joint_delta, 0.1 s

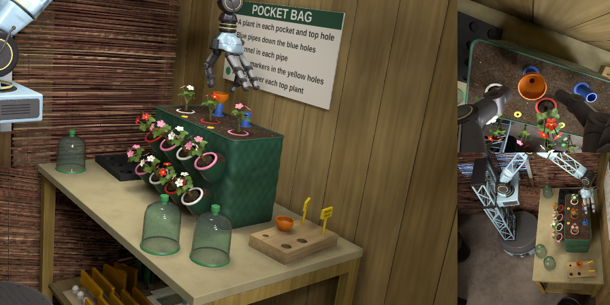R joints 0 37 -29 84 18 64 49, 764 -241 398, 1 -1 -100, 16 -99 2, 70, tips 0 -48 176, 30 120 160, 0 45 178, -30 121 160. Torso joints 521. Camera -540 -1615 682, 68 68 -27, 72 -68 11

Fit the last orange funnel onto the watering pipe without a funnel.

R526505498475500525485502t500499500i500504497m500501500r500503497
